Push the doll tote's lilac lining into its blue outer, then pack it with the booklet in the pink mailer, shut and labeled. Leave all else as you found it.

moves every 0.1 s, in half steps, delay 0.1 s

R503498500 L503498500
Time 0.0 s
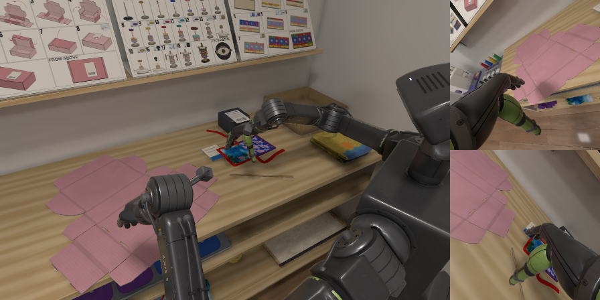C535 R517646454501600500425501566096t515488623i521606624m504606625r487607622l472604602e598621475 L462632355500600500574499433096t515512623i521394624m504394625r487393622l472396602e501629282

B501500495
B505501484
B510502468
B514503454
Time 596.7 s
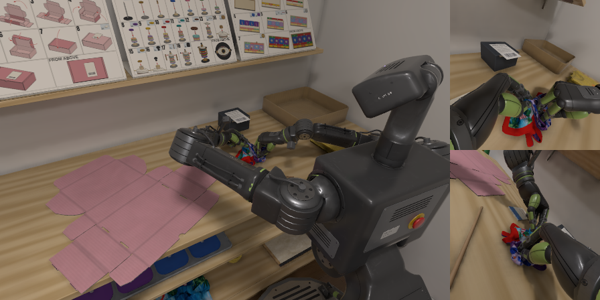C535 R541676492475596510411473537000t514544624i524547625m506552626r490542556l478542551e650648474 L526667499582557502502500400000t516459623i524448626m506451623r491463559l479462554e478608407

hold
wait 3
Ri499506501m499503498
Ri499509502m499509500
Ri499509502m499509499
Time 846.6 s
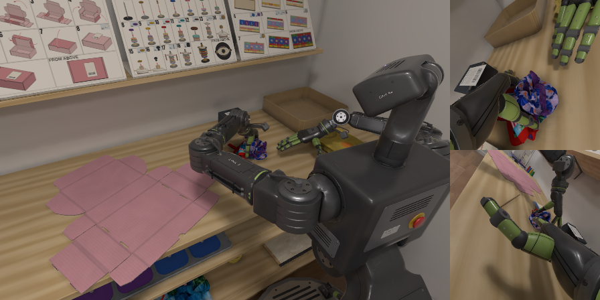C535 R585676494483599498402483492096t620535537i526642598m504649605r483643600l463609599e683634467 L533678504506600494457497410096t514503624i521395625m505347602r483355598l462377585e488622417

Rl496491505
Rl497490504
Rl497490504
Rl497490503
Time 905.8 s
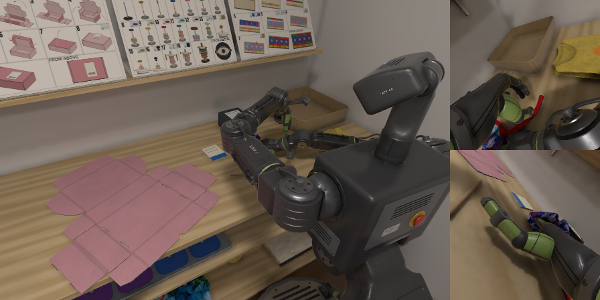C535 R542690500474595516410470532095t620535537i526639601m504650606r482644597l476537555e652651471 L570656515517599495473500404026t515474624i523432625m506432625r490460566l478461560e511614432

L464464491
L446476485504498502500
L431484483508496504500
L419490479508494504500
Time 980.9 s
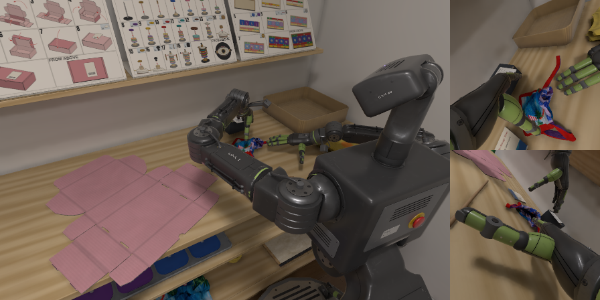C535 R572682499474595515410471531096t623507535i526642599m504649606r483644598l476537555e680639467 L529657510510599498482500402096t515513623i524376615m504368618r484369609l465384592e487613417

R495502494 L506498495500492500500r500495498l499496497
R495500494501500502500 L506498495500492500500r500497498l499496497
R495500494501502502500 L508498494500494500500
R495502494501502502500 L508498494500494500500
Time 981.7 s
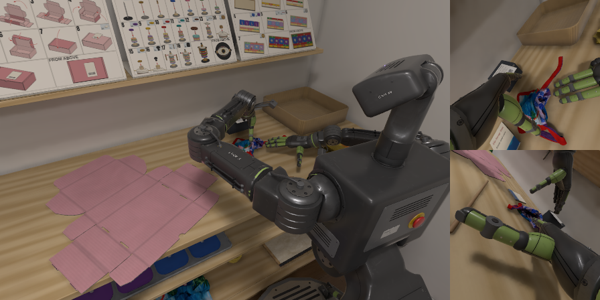C535 R570683497473595516411469533096t623507535i526642599m504649606r483644598l476537555e679642466 L532658509510599499493500400096t515513623i524376615m504368618r484364606l463379588e487612417

R495502494501500502500
R495502494 L502498496500498500500
R495502494501502502500
R495500494
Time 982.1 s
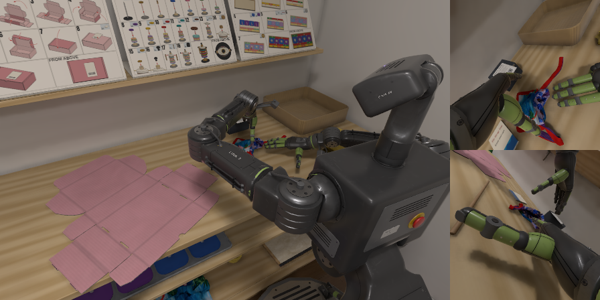C535 R569684497472595517411468533096t623507535i526642599m504649606r483644598l476537555e678643466 L532658508510599499495500400096t515513623i524376615m504368618r484364606l463379588e488612417

R495500494503502500500 L499498498
R495502494
R496504493
R498502494501502502500
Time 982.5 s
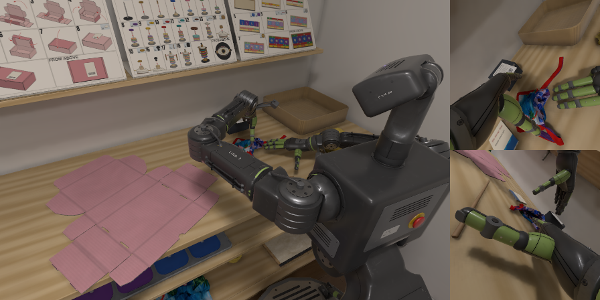C535 R568685495472594518412467534096t623507535i526642599m504649606r483644598l476537555e678645465 L532658508510599499495500400096t515513623i524376615m504368618r484364606l463379588e488612418

R497500497
R497498497
hold
hold
hold
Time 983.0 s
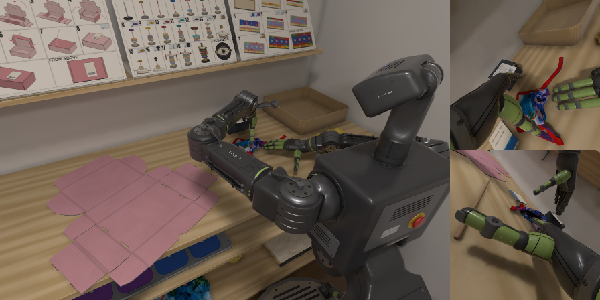C535 R567685495471594519412466534096t623507535i526642599m504649606r483644598l476537555e677646465 L532658508510599499495500400096t515513623i524376615m504368618r484364606l463379588e488612418

L500502497
L502508496500498500500
L502518493498496501500
L502522493498494501500e501502502
L505526493497494500500
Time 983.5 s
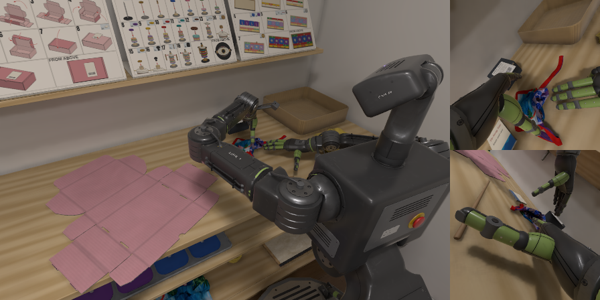C535 R567685495471594519412466534096t623507535i526642599m504649606r483644598l476537555e677646465 L532661508510600499497499400096t515513623i524376615m504368618r484364606l463379588e488613418

L505528493499494498500
L504530492497494500500
L501526492497494500500
L502518493498494501500
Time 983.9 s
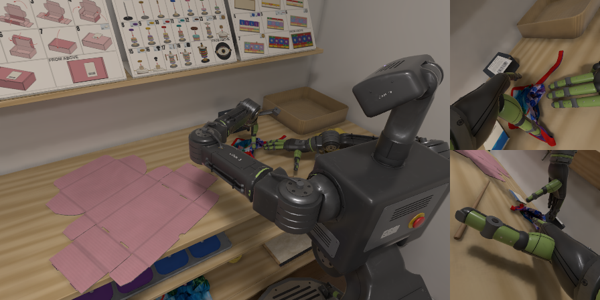C535 R567685495471594519412466534096t623507535i526642599m504649606r483644598l476537555e677646465 L534667506510599497502497400096t515513623i524376615m504368618r484364606l463379588e488616418

L502510496
hold
L499500498
hold
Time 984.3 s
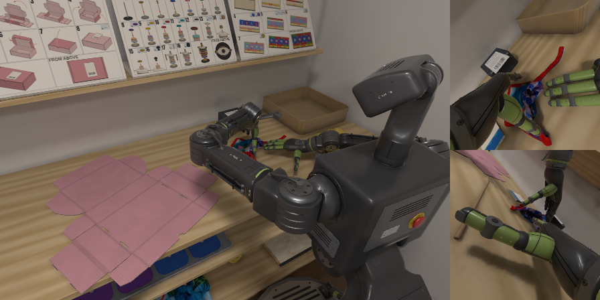C535 R567685495471594519412466534096t623507535i526642599m504649606r483644598l476537555e677646465 L534670506510599497504497400096t515513623i524376615m504368618r484364606l463379588e488616418

hold
R496500498498500501500
R492502499
R488502502497498503500
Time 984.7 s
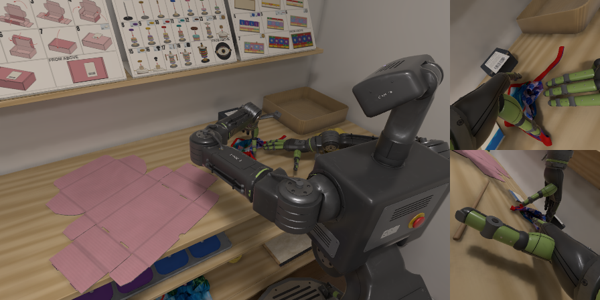C535 R567686495471594518412466534096t623507535i526642599m504649606r483644598l476537555e677646465 L534670506510599497504497400096t515513623i524376615m504368618r484364606l463379588e488616418

R484504503497498505500
R481504503495498507500
R480504504494498505500
R481502505494498505500
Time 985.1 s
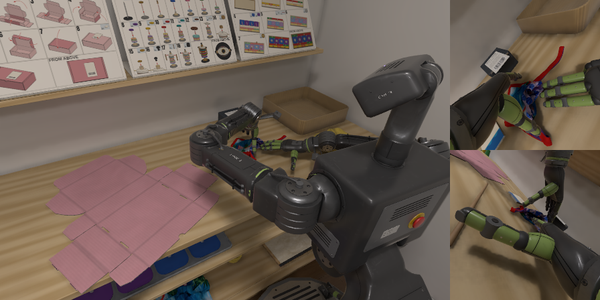C535 R563687496467593515413464534096t623507535i526642599m504649606r483644598l476537555e675647466 L534670506510599497504497400096t515513623i524376615m504368618r484364606l463379588e488616418

R481502505495500504500
R483500504498500504500
R483500504
R483500504
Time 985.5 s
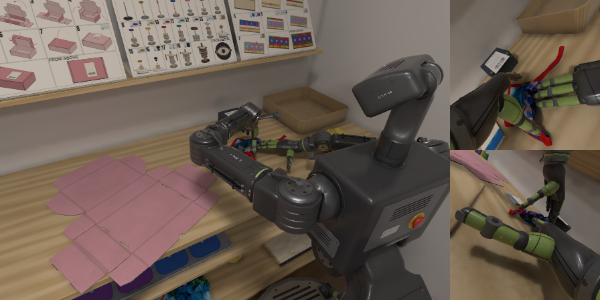C535 R559688498464593512414463535096t623507535i526642599m504649606r483644598l476537555e671649467 L534670506510599497504497400096t515513623i524376615m504368618r484364606l463379588e488616418

R483498504
R483498504498500501500 L500500497
R484498506 L497504497500500497500
R485498504500500503500 L496512495
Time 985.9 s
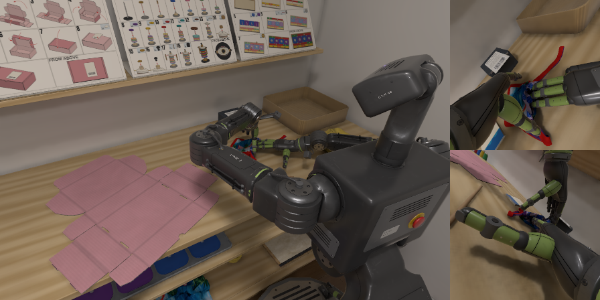C535 R555688499464593511414463535096t623507535i526642599m504649606r483644598l476537555e668649468 L534670506510599497504497400096t515513623i524376615m504368618r484364606l463379588e488616418

R485498504 L496516495502500496500
R488498502 L497518497502500496500
R490498501 L497518497502498496500
L497518497502498496500
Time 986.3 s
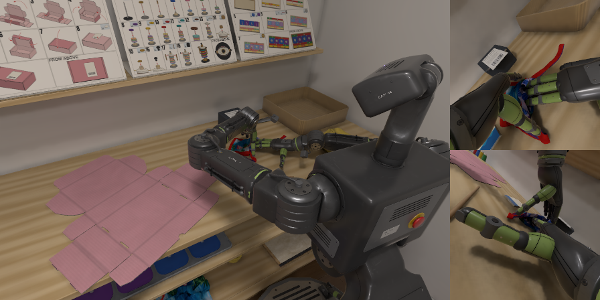C535 R552688500463592511415462535096t623507535i526642599m504649606r483644598l476537555e665650469 L533674506513599498504497400096t515513623i524376615m504368618r484364606l463379588e487619417

L497516497500500494500
L499514498
L500514497500500497500
L500510497
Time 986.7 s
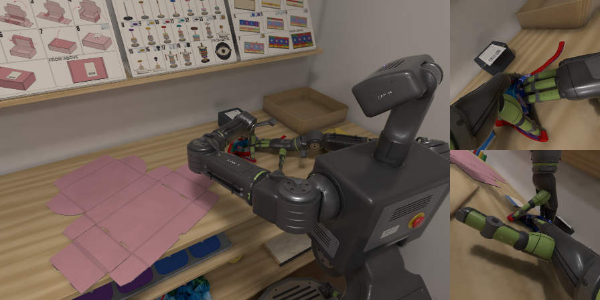C535 R552688500463592511415462535096t623507535i526642599m504649606r483644598l476537555e664650469 L533678505516599498504497400096t515513623i524376615m504368618r484364606l463379588e487622416

L499506498502500499500
hold
hold
hold
R497498500 L499506496
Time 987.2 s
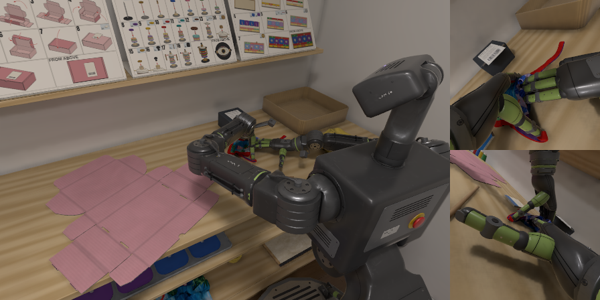C535 R552688500463592511415462535096t623507535i526642599m504649606r483644598l476537555e664650469 L533678506517598498504498400096t515514622i524376615m504368618r484364606l463379588e487623416

R496496501
R491496502500502500500
R488498505
R487498506
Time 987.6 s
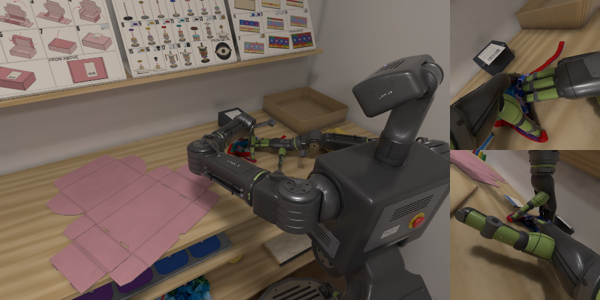C535 R551688501463592511415462536096t623507535i526642599m504649606r483644598l476537555e662650469 L533678506517598498504498400096t515514622i524376615m504368618r484364606l463379588e487623416

R487498506
R487498506500502500500
R487498506
R485498507
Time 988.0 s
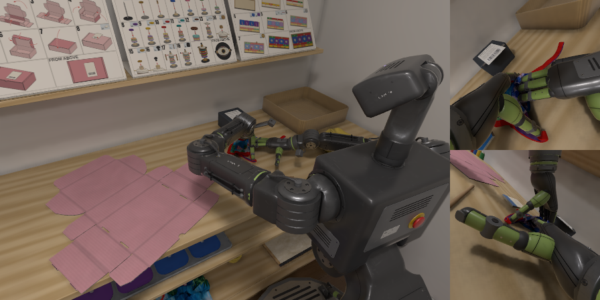C535 R548688502463592511415462536096t623507535i526642600m504649606r483644599l476537555e660650470 L533678506517598498504498400096t515514622i524376615m504368618r484364606l463379588e487623416

R485498507501502502500
R484498506
R484498506500502500500
R487496506
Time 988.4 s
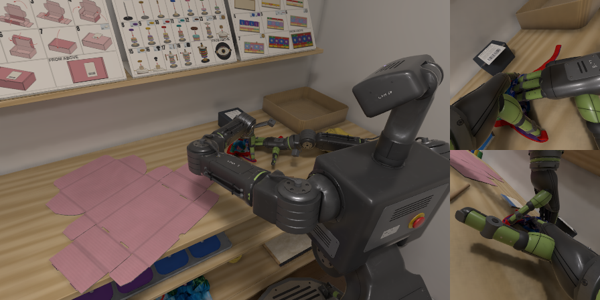C535 R545689504463592512416461537096t623507535i526641600m504649606r484643600l476537555e656651470 L533678506517598498505498400096t515514622i523375614m504368618r484364606l463379588e487623416

R487496506500502500500
R488496505
R493494504500502500500
hold
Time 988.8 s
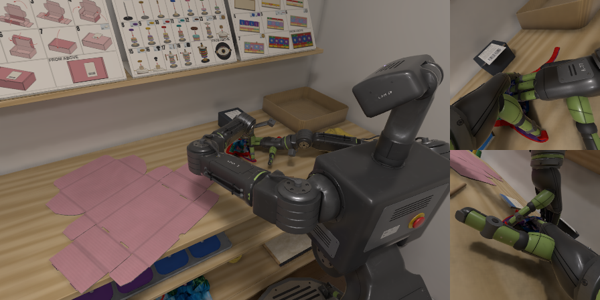C535 R542689505463592512416461537096t623507535i526641601m504649606r485642600l476537555e654652471 L532678506517598499505498400096t515514622i523374614m504368618r484364606l463379588e487623416

hold
R503494500
R506494498
R512494495
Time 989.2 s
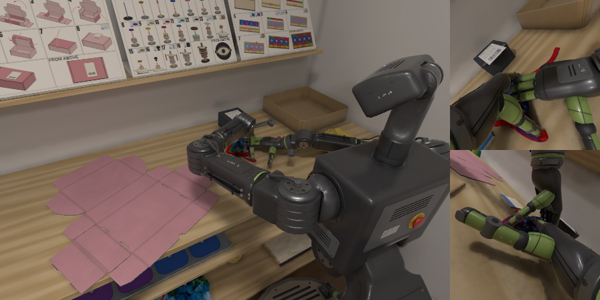C535 R542689504463592513416461537096t623507535i526641601m504649606r485642600l476537555e654652471 L533678506517598499505498400096t515513622i524374614m504368618r484364606l463379588e487623416

R518494493499500498500
R521496490499498498500
R522496489
R524498488
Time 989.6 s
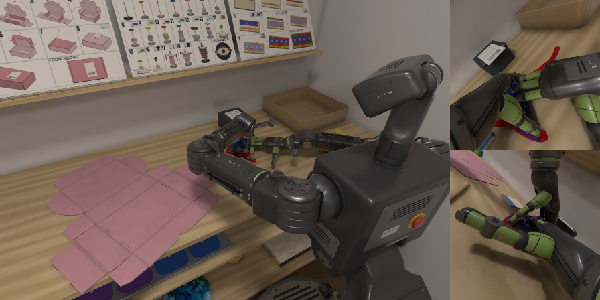C535 R546688503464592512415462537096t623507535i526642600m504649606r483643599l476537555e657651470 L533678506517598498504498400096t515513622i524375615m504368618r484364606l463379588e487623416

R522498486499498498500
R521498488
R517498489
R514500491500498500500
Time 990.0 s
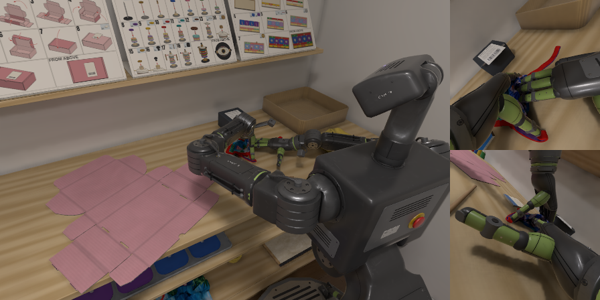C535 R551688501464593511415463536096t623507535i526642600m504649606r483643599l476537555e662650469 L533678506517598498504498400096t515514622i524376615m504368618r484364606l463379588e487623416

R509498492
hold
R502498499
hold
hold
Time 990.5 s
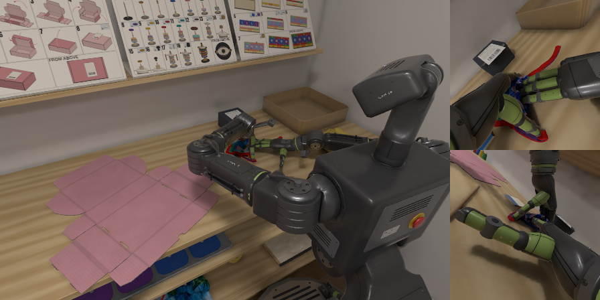C535 R553688500464593511414463535096t623507535i526642600m504649606r483643599l476537555e665650469 L533678506517598498504497400096t515514622i524376615m504368618r484364606l463379588e487623416

L500502497
L502494496e500488503
L502484496500500503500e501482504
L500472497
L502464499501500504500
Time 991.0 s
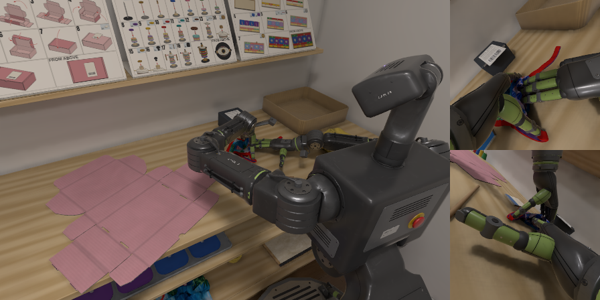C535 R553688500464593511414463535096t623507535i526642600m504649606r483643599l476537555e665650469 L533676505516599498504497400096t515513623i524376615m504368618r484364606l463379588e487620416

L500462500
L503464503500500503500
L504464505500502503500
L505466506501502504500
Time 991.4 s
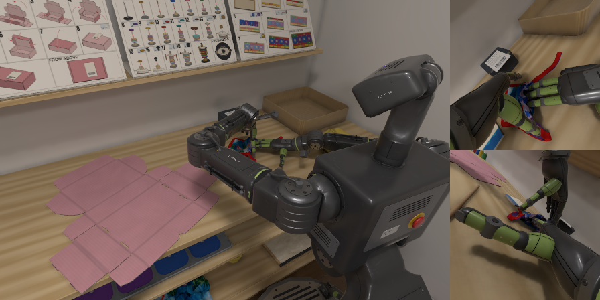C535 R553688500464593511414463535096t623507535i526642600m504649606r483643599l476537555e665650469 L533669506514599498504497400096t515513623i524376615m504368618r484364606l463379588e487617417

L506466508503502503500
L508466509503504503500
L506466508
L505466509501504502500
